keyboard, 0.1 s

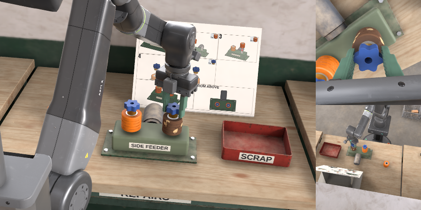R 88 694 1104, 0 100 0, 85 0 -53, 42. Base. Camera 833, 3 52 85, 100 -6 0

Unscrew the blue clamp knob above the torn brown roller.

> q13 x10
